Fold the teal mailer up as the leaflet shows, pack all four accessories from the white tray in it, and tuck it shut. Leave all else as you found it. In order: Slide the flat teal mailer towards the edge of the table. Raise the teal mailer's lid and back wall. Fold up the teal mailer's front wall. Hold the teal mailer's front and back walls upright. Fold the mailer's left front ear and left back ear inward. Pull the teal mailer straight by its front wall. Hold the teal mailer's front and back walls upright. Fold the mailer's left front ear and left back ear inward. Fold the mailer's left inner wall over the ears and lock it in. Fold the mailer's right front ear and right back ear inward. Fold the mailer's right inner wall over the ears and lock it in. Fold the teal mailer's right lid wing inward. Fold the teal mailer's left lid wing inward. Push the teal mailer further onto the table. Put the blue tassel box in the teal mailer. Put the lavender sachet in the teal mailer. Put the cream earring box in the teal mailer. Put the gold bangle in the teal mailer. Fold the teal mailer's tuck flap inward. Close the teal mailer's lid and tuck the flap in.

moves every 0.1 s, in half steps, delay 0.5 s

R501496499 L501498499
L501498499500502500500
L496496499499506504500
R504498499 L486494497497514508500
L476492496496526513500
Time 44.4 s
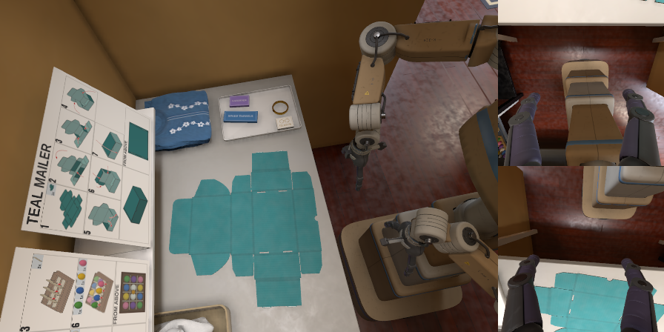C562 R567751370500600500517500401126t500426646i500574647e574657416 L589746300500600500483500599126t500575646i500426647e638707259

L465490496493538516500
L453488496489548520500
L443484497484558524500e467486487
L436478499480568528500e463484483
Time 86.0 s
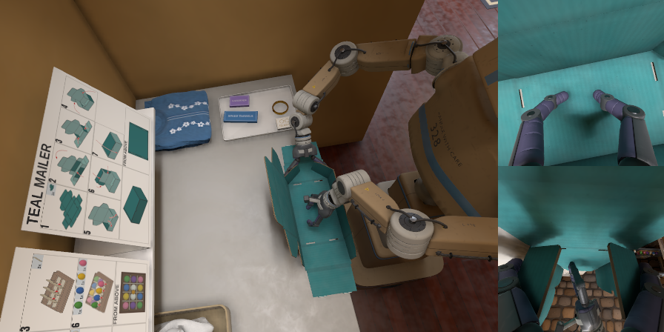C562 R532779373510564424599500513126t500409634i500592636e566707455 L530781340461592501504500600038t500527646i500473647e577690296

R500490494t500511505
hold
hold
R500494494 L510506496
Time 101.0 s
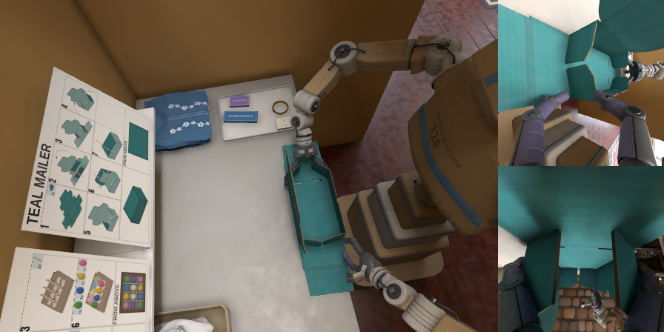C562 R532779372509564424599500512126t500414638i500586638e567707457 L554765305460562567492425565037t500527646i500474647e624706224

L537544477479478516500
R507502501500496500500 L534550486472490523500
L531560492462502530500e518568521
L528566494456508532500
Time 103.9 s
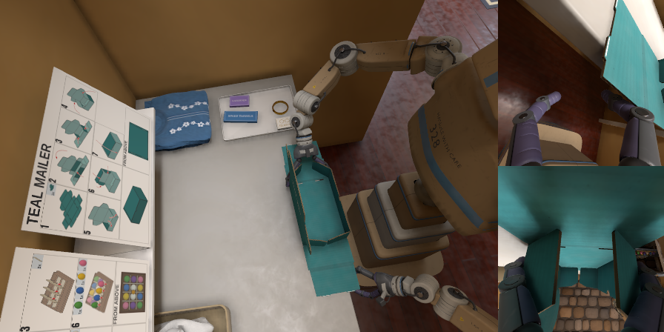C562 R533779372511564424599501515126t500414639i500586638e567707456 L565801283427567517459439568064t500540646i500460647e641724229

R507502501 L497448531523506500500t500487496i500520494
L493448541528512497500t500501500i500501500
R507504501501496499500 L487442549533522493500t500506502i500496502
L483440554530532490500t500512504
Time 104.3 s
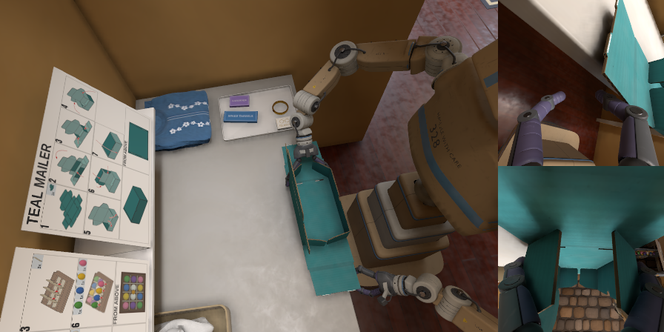C562 R533779372511564424599501515126t500414638i500587638e567707456 L565795283427566518460437566043t500529646i500469647e642722227

L479436558521544493500t500515504
Rt500522509i500465512 L473434561508554497500t500522506
L467434558497556500500
Rt500519506i500472508 L473440544490550501500t500501500e428476513
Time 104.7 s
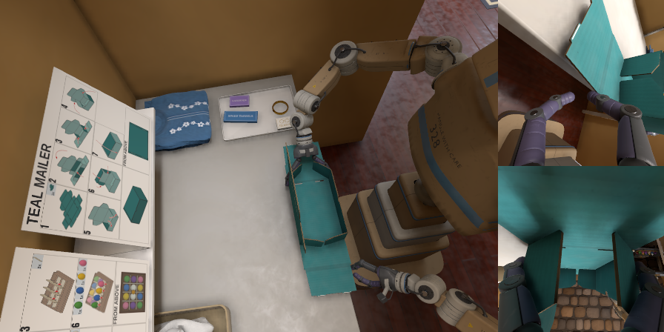C562 R533779373510564424599501514126t500414638i500586638e567707457 L564786289428563531462428558019t500518643i500482644e641716224

Rt500487497i500520497 L486460528492532500500t500495499
R504496501t500476491i500530492 L497484511496514499500
Rt500476490
Rt500490495
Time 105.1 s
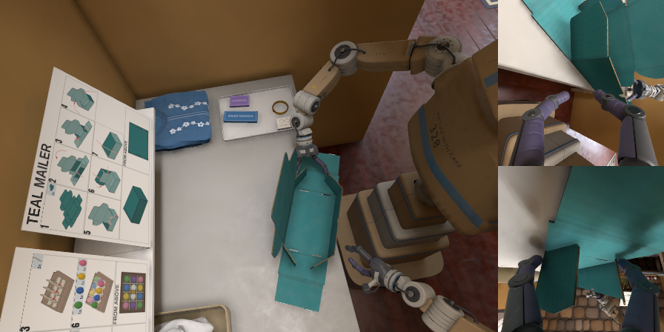C562 R534779373512564424599500515111t500433647i500561647e567708457 L559772302447560560478422558040t500531647i500474647e635709222

Rt500499500 Lt500499500
Rt500502501
Rt500501500
Rt500501500
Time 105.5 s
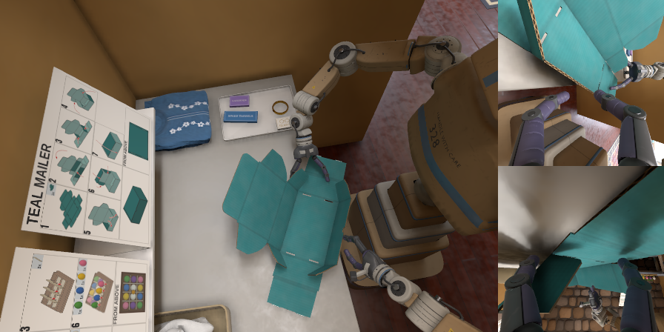C562 R534779373512564424599500516126t500420643i500574646e567707456 L557765306459562566490425565038t500528646i500474647e625705224

hold
R501496501
hold
hold
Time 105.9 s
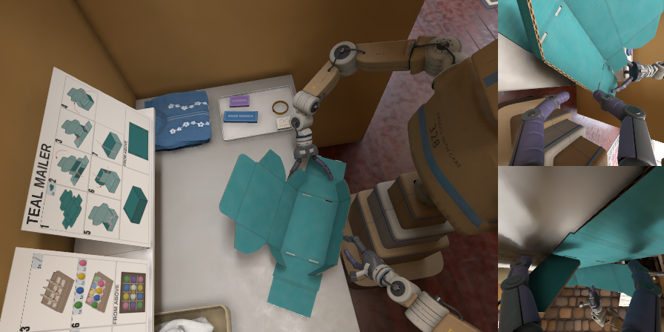C562 R534779373512564424599500516126t500417641i500582642e567707456 L557765306459562567490425565037t500527646i500474647e625705224

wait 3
R504496501
hold
hold
R501496507t500501501i500499501 L504492501
R490482533t500512505i500489505 L508470500
R482466558i500488505 L511446497
R484450558t500510503i500489503 L511444497
R499438541500500500500i500488501 L507458499499500496500
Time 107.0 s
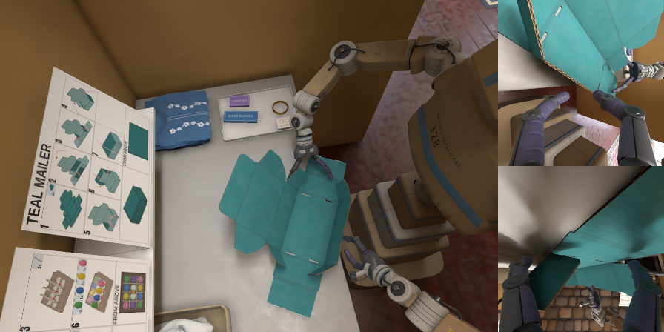C562 R534779373512564424599500516126t500417641i500582642e567707456 L557766306459562567490425565037t500527646i500474647e625706224

R521418513506506497500t500502500i500487500 L499474501499494476500
R541406490511510492500t500503500i500488500 L490484501497486455500
R548420480513512490500t500510500i500488500 L487488501493480445500
R547448479513512490500t500511500i500487500 L487490501492478443500
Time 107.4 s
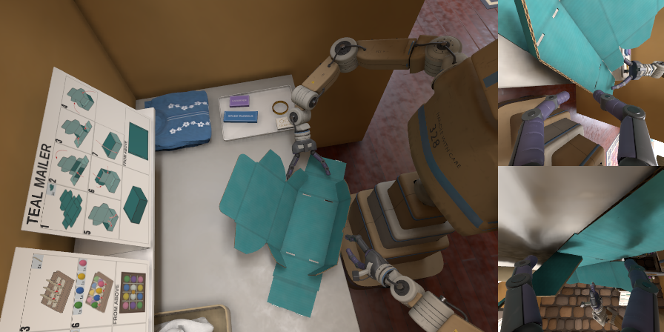C562 R532776379512564424599500516126t500426645i500575645e567704460 L558760306459562566490424565037t500527646i500474647e626703222

R547464479513512490500t500510500i500487500 L486492503490476445500
R545468475511512489500t500508500i500488500 L486494503489476446500
R544478462511512489500t500507500i500488500 L486494503484476445500
R538490448513512490500t500508500i500488500 L487494504482474445500e417446569
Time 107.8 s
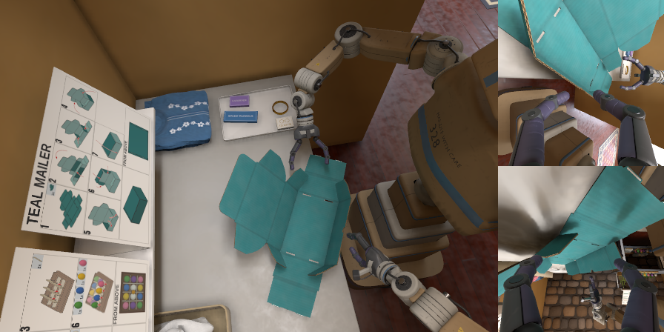C562 R535760383510567426599497511112t500431646i500559646e570696468 L558754306466569564475428565037t500527646i500474647e621699224

R537496441514512489500t500509500i500488500 L487496504480474443500e422432581
R537498435514514489500t500510500i500488500 L486496500479472445500e428430592
R540500412518518487500t500509500i500488500 L486496500473470445500e426434616
R543500384521522484500t500509500i500495500 L487498501469470443500e428442651
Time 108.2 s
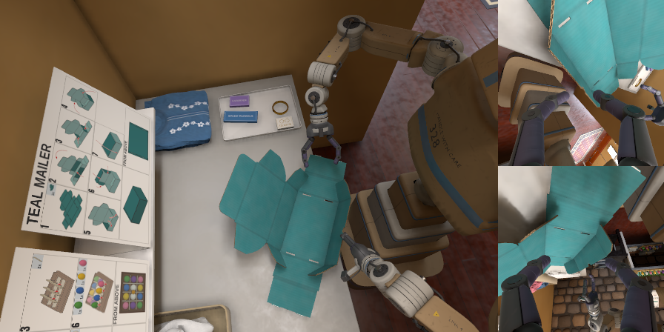C562 R543752379508572431600491502087t500443646i500546646e571692470 L555754306484581557443445562037t500527646i500474647e605695232

R541500377521522484500t500512500i500495500 L487496501473474453500e442462657
R537504387520520489500t500512500i500498500 L487496501483484475500
R527508417514514494500t500512500 L494502503490492490500
R516514456506508497500t500502499i500495499 L504518501e494512525
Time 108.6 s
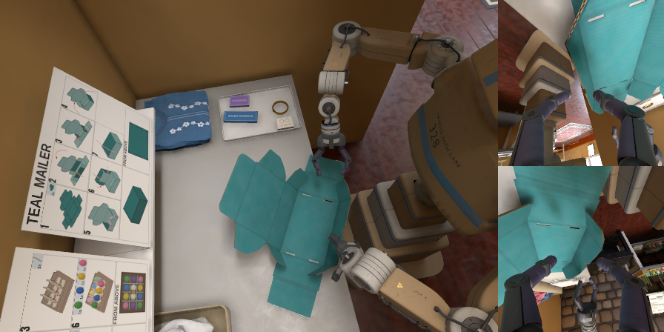C562 R551751366508579439598482490060t500455646i500531647e565691460 L552753306513588545415487551037t500527646i500474647e589683247

R504526487t500505498i500489497 L506532503e497516506
R501540501t500503499i500497499 L503544503
R501554504500500500500t500508499i500493498e503528500 L503550503
R499562501t500501501i500506502 L504556501
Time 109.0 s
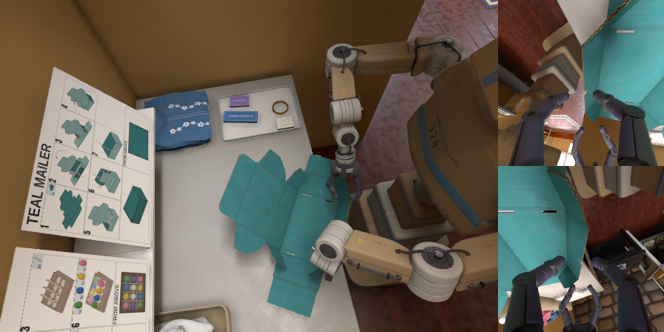C562 R559752342509586450593475472039t500468646i500524646e557689430 L549753306535587534409524533037t500527646i500474647e578674275

R501554501i500506502 L506546500
R501524501 L506520500
L504502501
hold
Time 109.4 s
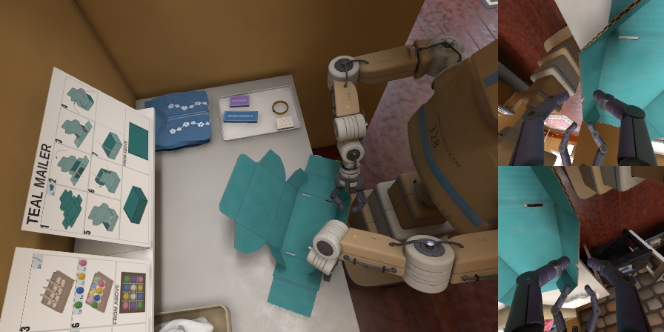C562 R561758337508588452591474468025t500475645i500516645e558692423 L549760306537587532409526532037t500527646i500474647e577677278

hold
Rt500504500i500495500 Lt500495500i500505500
hold
Rt500504500i500495500 Lt500495500i500505500
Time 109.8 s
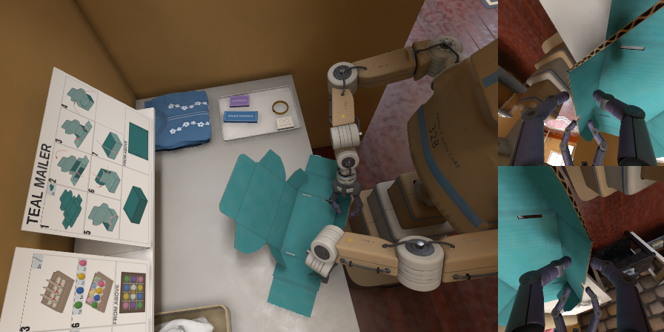C562 R560769337508588453591474468028t500477646i500521646e558697423 L549769306537587532409526532037t500527646i500474647e577684279

Rt500504500i500495500 Lt500495500i500505500
Rt500504500i500495500 Lt500495500i500505500
Rt500504500i500495500 Lt500495500i500505500
Rt500504500i500495500 Lt500495500i500505500
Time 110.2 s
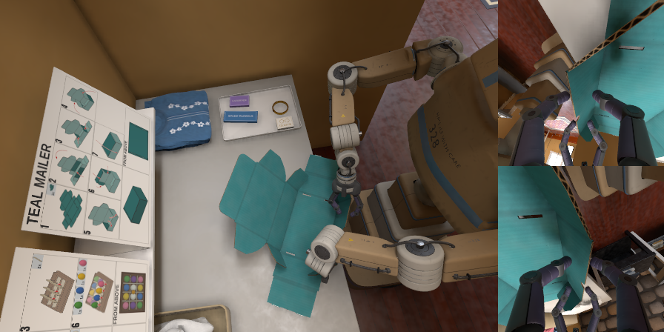C562 R560769337508588452591474468026t500478646i500521647e558697423 L549769306536587532409526532032t500525646i500476647e577684279

Rt500504500i500495500 Lt500495500i500505500
Rt500504500i500495500 Lt500495500i500506500
Rt500504500i500495500 Lt500495500i500506500
Rt500502500i500494499 Lt500495500i500506500
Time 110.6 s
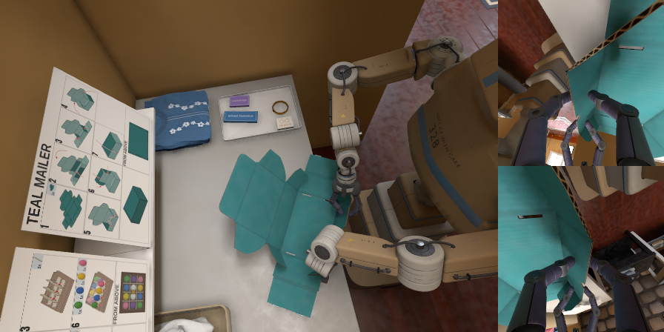C562 R560769337508588452591474468015t500484646i500515647e558697423 L549769306536587532409526532020t500518646i500482647e577684279

Rt500504499i500493497 Lt500495500i500501500
Rt500508496i500487493 Lt500499499i500503498
Rt500513494i500481490 Lt500495497i500510495
Rt500512494 Lt500490495i500518492
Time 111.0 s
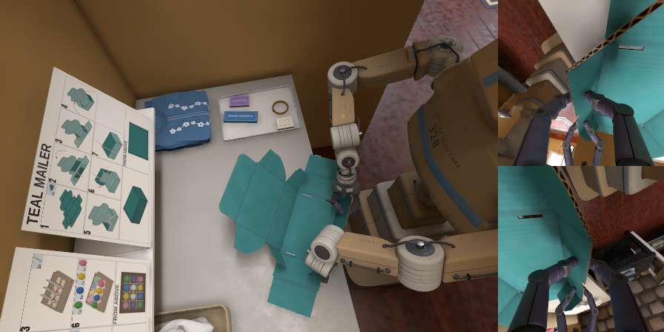C562 R560769337508588452591474468005t500488646i500510647e558697423 L549769306536587532409526532008t500512646i500487647e577684279

Rt500512495i500482491 Lt500487494i500520490
Li500519491
hold
hold
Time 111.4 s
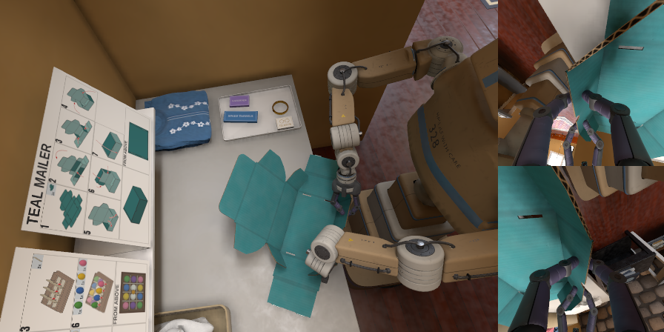C562 R560769337508588452591474468002t500489646i500507646e558697423 L549769306536587532409526532004t500510646i500489647e577684279

hold
hold
L510498499
hold
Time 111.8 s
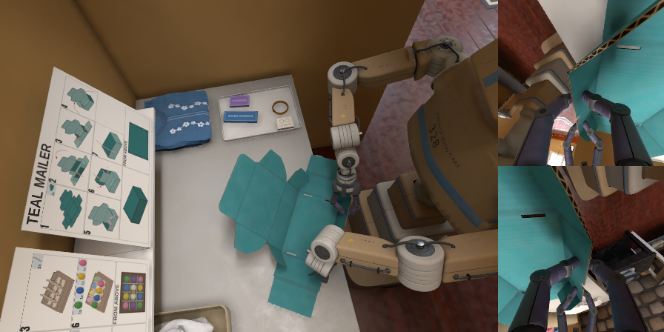C562 R560769337508588452591474468000t500490645i500507646e558697423 L549769306536588532409526532000t500508645i500491646e577684279

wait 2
R503498511500496500500 L513498507499496499500
R504498521500490500500 L520498517499490499500
R504498533500484500500 L525498525500486500500
R503498542500482500500 L530498533500482500500
R503498548500480500500 L533498538500478500500e513510451
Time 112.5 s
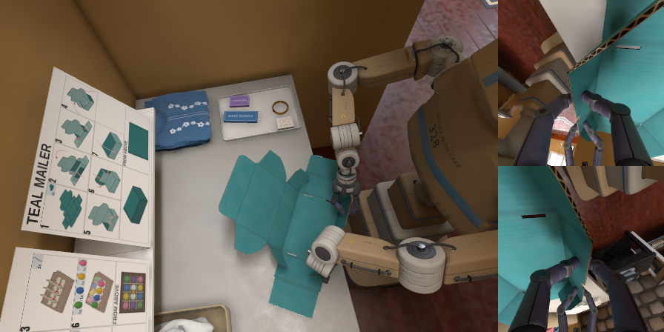C562 R560769337508588452591474468000t500491645i500507646e558697423 L549769306536588532409526532000t500508645i500492646e577684278

R503500545500478500500 L531498540500478500500
R503500545500478500500 L530498541500478500500
R501498547501478499500 L528498542501478499500
R499498547501478499500 L527498544501478499500
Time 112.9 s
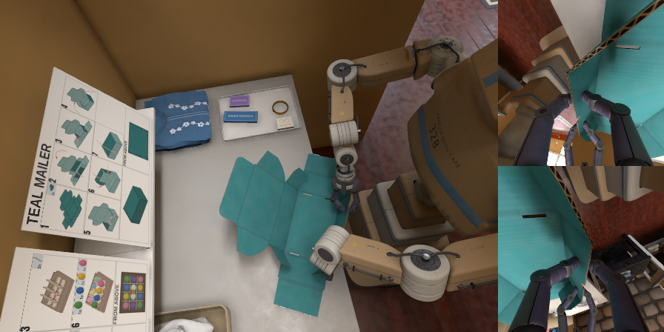C562 R561768340511588453593474474000t500491645i500507646e558697426 L552769309534588534407526526000t500508645i500492646e578684272

R499500544500478500500 L527498541501480499500
R499500544500480500500 L525498542501480499500
R499498541500480500500 L524498541500480500500
R499498535500482500500 L520498534500482500500
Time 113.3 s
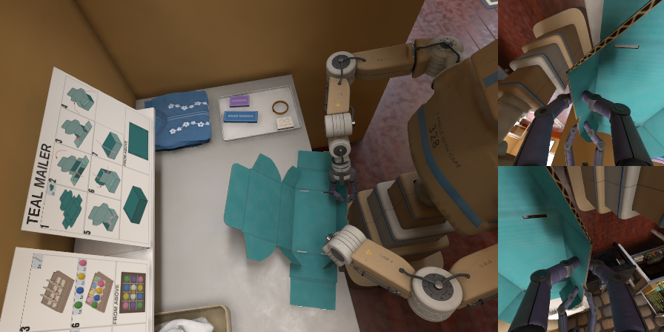C562 R561769348517587455596475487000t500491645i500507646e558695433 L557769316529588538404525513000t500508645i500492646e581687262

R499500524501488499500 L514498525501488499500
R500500514501494499500 L510498513501494499500
hold
hold
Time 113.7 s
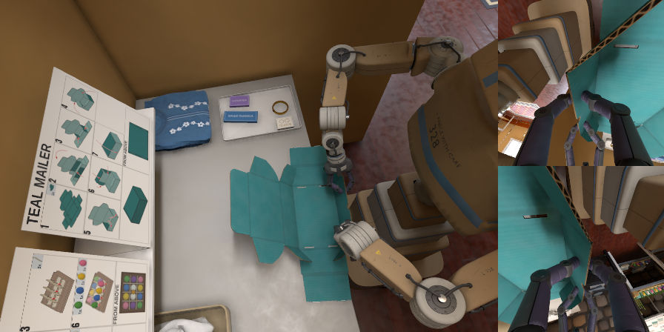C562 R561769358524587458597475502000t500491645i500507646e558693439 L562769325523588542403526499000t500508645i500492646e583691259

hold
R503498500500500500500
hold
hold
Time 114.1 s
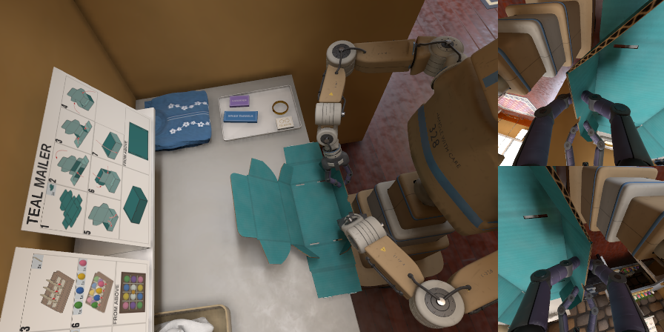C562 R560769364529587461596474512000t500491645i500507646e558692441 L565769332518588545404526488000t500508645i500492646e584693258

hold
Rt500506497i500489495 Lt500493497i500511495
Rt500501499i500498499 Lt500499499i500502499
Rt500498500i500502500 Lt500502500i500498500
Rt500496500i500504500 Lt500504500i500497500
Rt500492501i500509500 Lt500508500i500493499
Rt500481500i500519499 Lt500518500i500482499
Rt500486501i500516500 Lt500515501i500485500
R503496500t500492500i500510500 Li500490501
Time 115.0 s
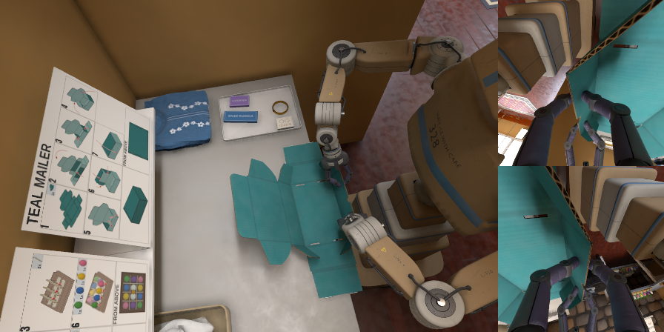C562 R560768364529587461596474513000t500491645i500507646e559692441 L565769332518587545404526488000t500508645i500491646e584693258

hold
hold
R506486500 L506486503
R514458503 L517458503
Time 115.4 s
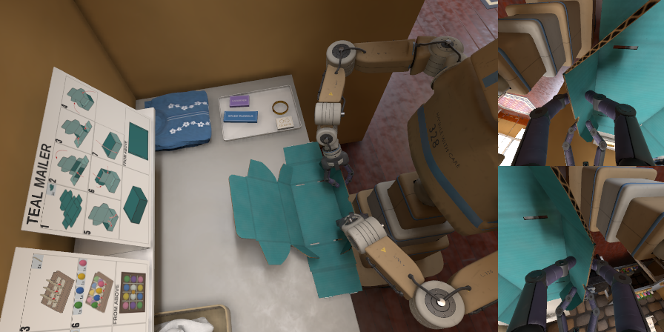C562 R560769364529587461596474513019t500481646i500517646e559692441 L565769332518587545404526488018t500517645i500483646e584693258

R521438504 L523438503
R520440503 L520440503
R507456516496504504500 L507458504497506503500
R490472549480518517500 L490478507493522516500
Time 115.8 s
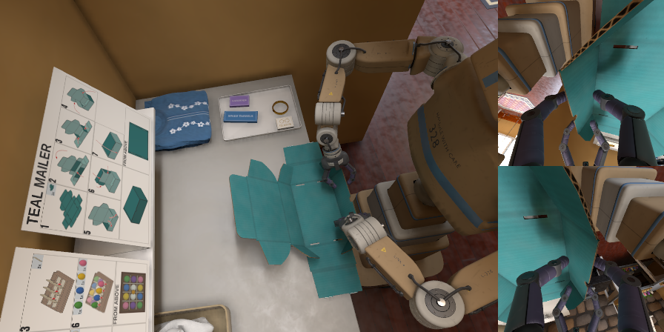C562 R560769364529587461596474513037t500473646i500526646e559692441 L565769332518587545404526488037t500527646i500473647e584693258

R480482576469528525500 L482492513489538525500
R480488582467526524500 L476496518484548530500
R479492575472522520500 L473496516482552530500
R479496569472520517500 L472498511480554531500
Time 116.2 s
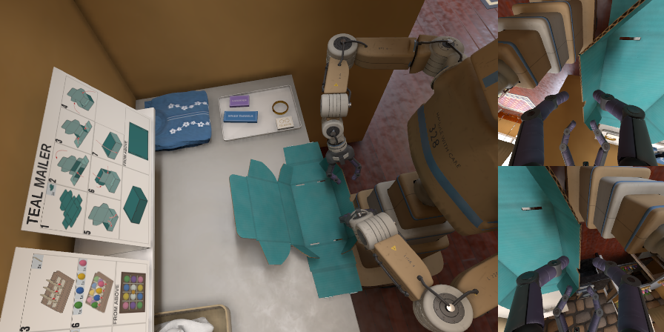C562 R563759365528587461596475513037t500473646i500526646e559687443 L568759332517588545404526487037t500527646i500473647e585688256

R479500564475518514500 L470498510480556531500
R482510549486510508500 L470498510480558528500
R483516537 L469498511479560527500
R483520531499502501500 L466500511479560527500
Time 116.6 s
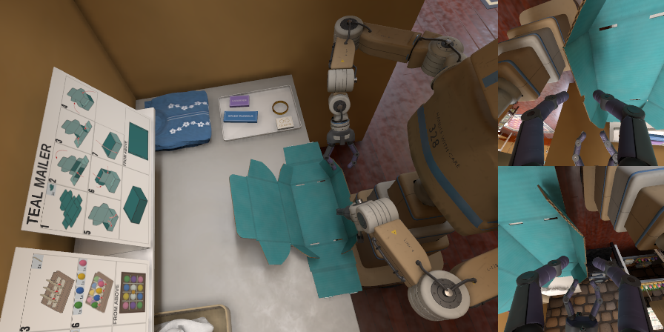C562 R559754377508581443600491500037t500473646i500526646e570690469 L564756334513593535401510510037t500527646i500473647e581682264

R482538533 L462502510477566528500
R479580535 L453508510479576533500
R479594533e496532490 L445526507477580537500
R489558520e494516492 L436558504477580540500
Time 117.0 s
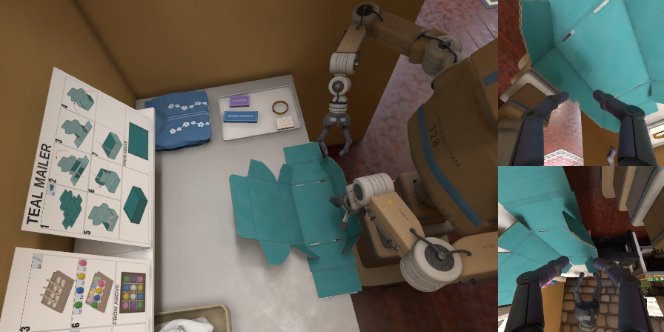C562 R554755391493571430599500489037t500473646i500526646e587694486 L557756337503598517413494549037t500527646i500473647e578674277

L441584500479570535500
L459590499486548525500
Re499502499 L479584499492528517500e496570510
L493564499499512510500e497560503
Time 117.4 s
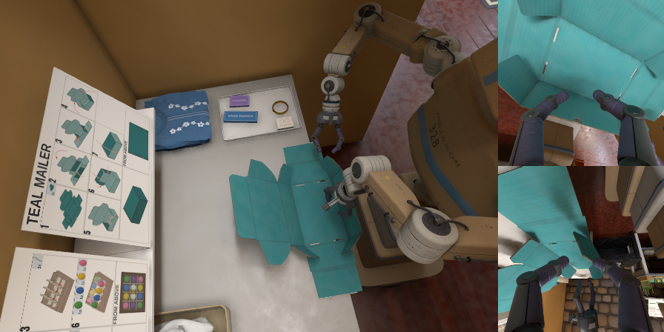C562 R549765398492571430599500489037t500473646i500526646e589697487 L548758339488599504450491586037t500527646i500473647e578669291

L501544499e499550496
L506524497501500501500e500532494
L507526496e500534500
R500500497 L507526496t500499500i500502500
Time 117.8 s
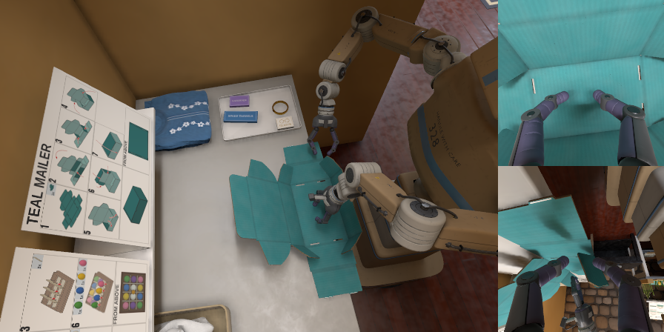C562 R548773401492571430599500488037t500473646i500526646e589699487 L535773339466594500497499600037t500527646i500473647e577677298

L507526496t500495499i500508499
Lt500491498i500515497
Lt500485496i500523494
Lt500482495i500527492
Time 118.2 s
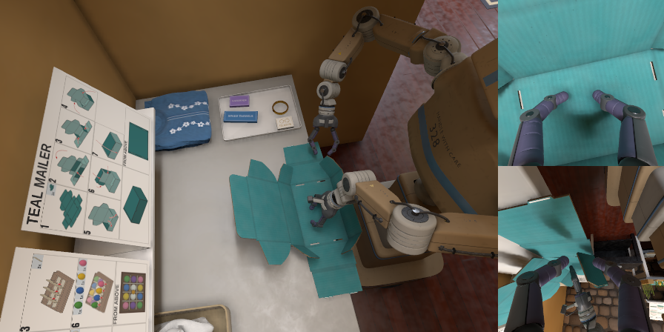C562 R548772401492571430599500488037t500473646i500526646e589699487 L533781340461592501503500600037t500526646i500472646e577685297

Lt500487497i500516495
R500494494 Lt500508504i500483506
Lt500515507
R501496496 Lt500519507i500480506
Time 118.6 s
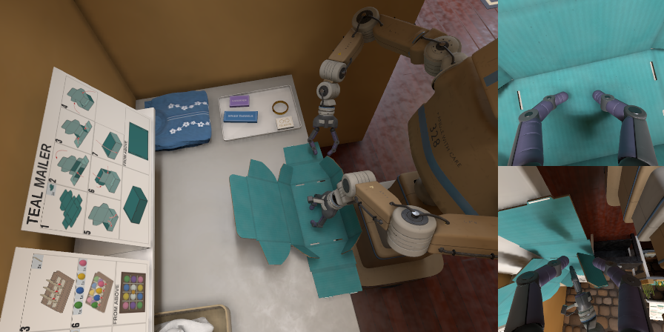C562 R548773401492571430599500488037t500473646i500526646e589699486 L533781340461592502503500600037t500526645i500473645e576686297

Lt500518507i500483505
Lt500519506i500484504
Rt500496500i500504500 Lt500520506i500483505
Rt500484500i500516500 Lt500521505i500483504
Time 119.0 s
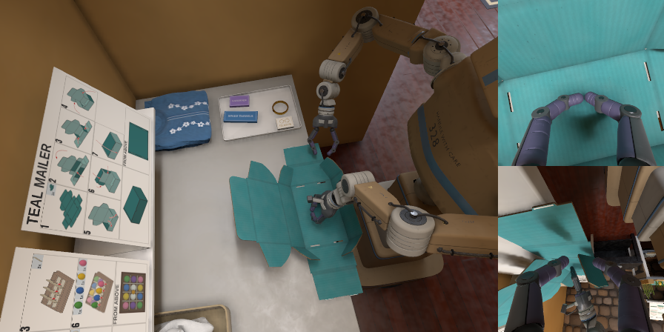C562 R548773401492571430599500488037t500473646i500526646e588699486 L533782341461592503504498600005t500515641i500493640e576687296

Rt500473500i500527500 Lt500523505i500483504
Rt500466500i500535500 Lt500524505i500481504
Rt500464498i500535499 Lt500525505i500481504
Rt500465490i500539489 Lt500526505i500480504
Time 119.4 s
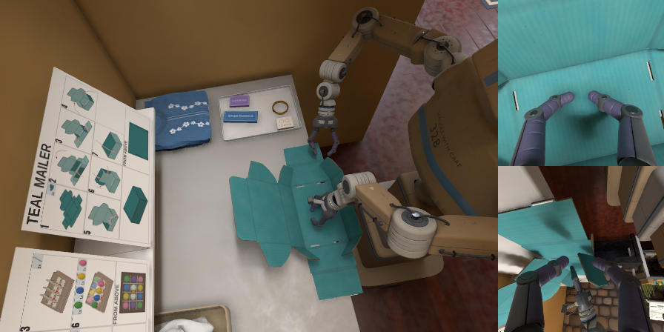C562 R548772400492571430599500488037t500473646i500526646e588699486 L533781340461592502503499600021t500519643i500482644e576686296

Rt500465481i500540481 Lt500527504i500480504
Rt500475482 Lt500528504
Rt500487489 Lt500527504i500481504
Rt500491493
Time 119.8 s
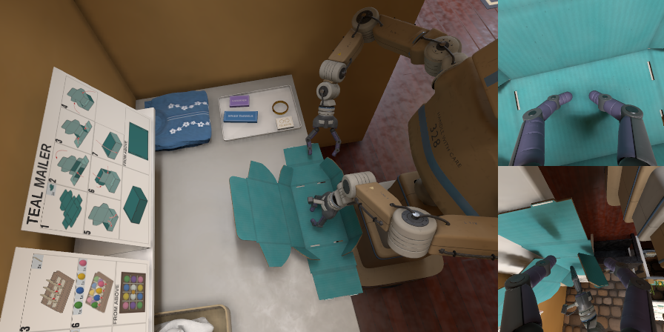C562 R548773400492571430599500488088t500447647i500551647e588699486 L533781339461592502504499600026t500521644i500478645e576686296

Rt500495495
Rt500498497 Li500482504
R497498497 Lt500522503
R460512483499500499500 Lt500521503
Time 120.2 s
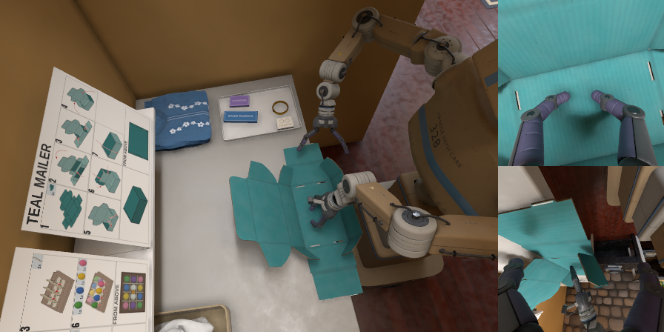C562 R548773400492571430599500488126t500407634i500597633e588699486 L533781339461592502503500600034t500526645i500474645e576686296

R415530466497498500500
R404536452497496500500 Lt500517502
R421530449496496501500e442522425 Lt500516502
R453522450497490503500e453512434 Lt500515502
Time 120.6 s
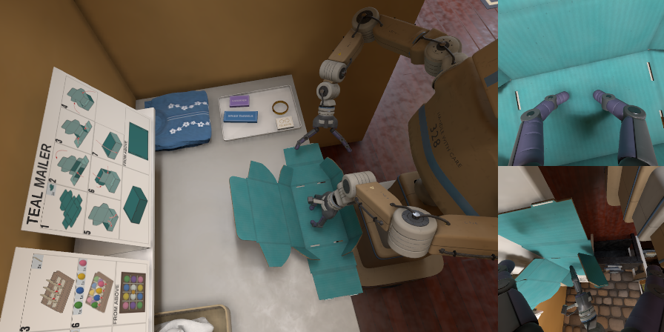C562 R548773400492571430599500488126t500400627i500602629e588699486 L533781339461592502503499600037t500527646i500473646e576686296

R483512452500484503500 Lt500514502
R501508451501472501500 Lt500513502
R509504443500460500500 Lt500512502i500483503
R514502441500456500500 Lt500511502
